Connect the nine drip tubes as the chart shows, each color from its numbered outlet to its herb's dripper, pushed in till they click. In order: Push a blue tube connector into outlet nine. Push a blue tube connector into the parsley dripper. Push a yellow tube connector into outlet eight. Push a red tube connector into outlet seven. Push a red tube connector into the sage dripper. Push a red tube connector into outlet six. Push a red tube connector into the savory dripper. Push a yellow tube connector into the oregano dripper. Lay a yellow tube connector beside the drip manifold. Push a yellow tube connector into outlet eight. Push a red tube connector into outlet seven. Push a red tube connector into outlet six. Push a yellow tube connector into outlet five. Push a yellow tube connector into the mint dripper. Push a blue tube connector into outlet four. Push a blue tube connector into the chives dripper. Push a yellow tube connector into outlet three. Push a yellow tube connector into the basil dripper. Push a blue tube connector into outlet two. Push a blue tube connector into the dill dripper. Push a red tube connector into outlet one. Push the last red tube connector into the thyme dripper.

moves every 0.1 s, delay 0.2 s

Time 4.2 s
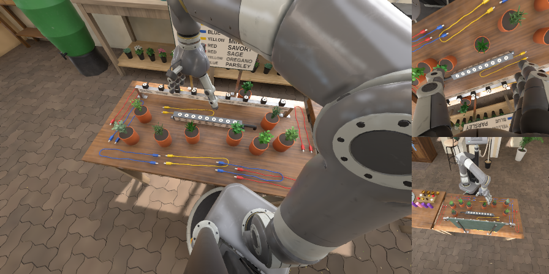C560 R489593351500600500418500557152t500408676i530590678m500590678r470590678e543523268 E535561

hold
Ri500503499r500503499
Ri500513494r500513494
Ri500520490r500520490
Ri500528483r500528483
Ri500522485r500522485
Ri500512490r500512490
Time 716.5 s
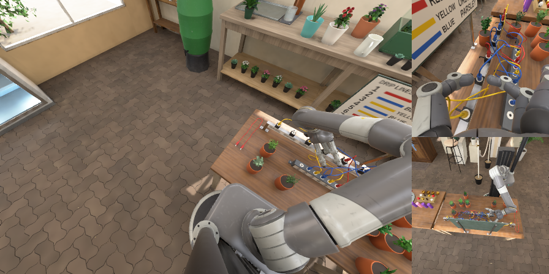C560 R671666334579556475467504406025t500475658i530625656m500523660r470625656e625568275 E535561

R462474511501492511500e489477483
R455481513500490512500e490481486
R452483514499489513500e492486488
R453484515499489513500e494489490
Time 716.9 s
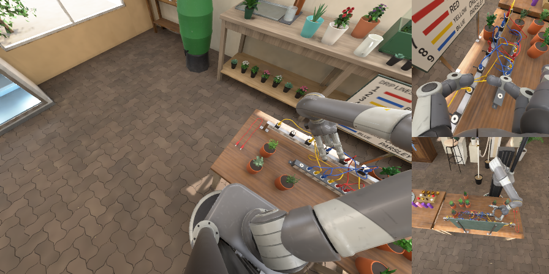C560 R657652339572568484477502403025t500475658i530625656m500523660r470625656e620556267 E535561

R453484515498489513500e494491493
R452484515498489513500e495494497
R451487515497490513500e497497500
R453490514497490513500e499500503
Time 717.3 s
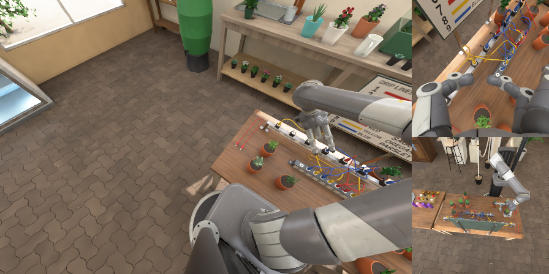C560 R636645345560580494494497400025t500475658i530625656m500523660r470625656e617550262 E535561

R454497512497490514500e503505505
R454505510497490514500e507510508
R455513509497490514500e510515511
R456518508497490514500e511518513
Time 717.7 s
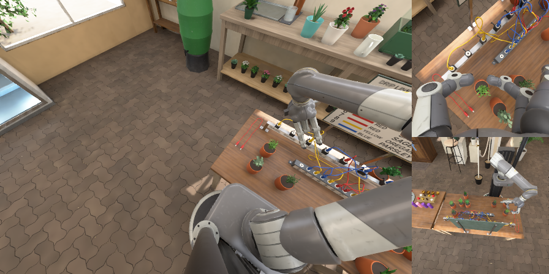C560 R612643351542591499513493401025t500475658i530625656m500523660r470625656e617551264 E535561

R456520507496490514500e511521516
R456519506496491514500e510522518
R455519507495491514500e508524521
R456519507495490514500e506525524
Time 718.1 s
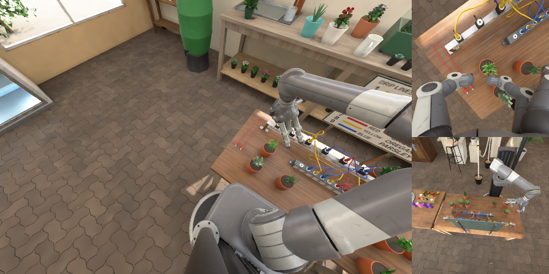C561 R592651354523597498529491405025t500475658i530625656m500523660r470625656e621559271 E535561

R456519507494490513500e504526526
R457519507494491513500e502528528
R459521507493491513500e500530528
R463522506493491512500e499532528
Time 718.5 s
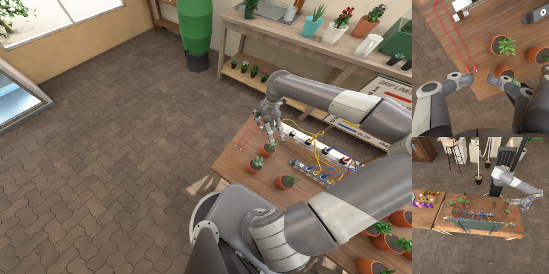C560 R574658357507599492543490410025t500475658i530625656m500523660r470625656e622567280 E535561

R472526505492492512500
R481530503491493512500
R489533502491493511500
R493535501490493511500e500541517
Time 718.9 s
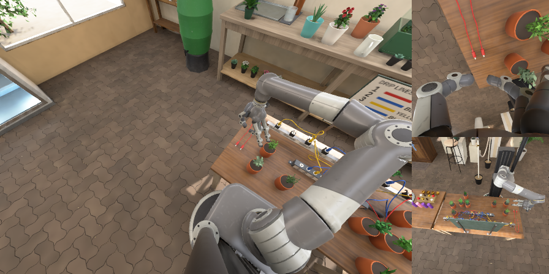C560 R560669359490597479556488418025t500475658i530625656m500523660r470625656e622581293 E535561

R494536500490494511500e497541518
R494536500489494510500e493539518
R496535500489494509500e489537519
R498534500489494509500e487538518
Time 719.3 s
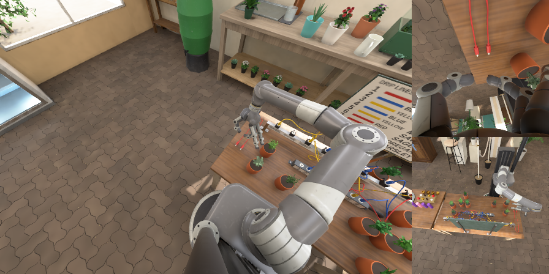C561 R556684359478590463566486426025t500475658i530625656m500523660r470625656e621598301 E535561

R500532500491495507500e489538514
R502529500492497505500e490545509
R501522499495498504500e494537504
R501515499498499502500e497521501
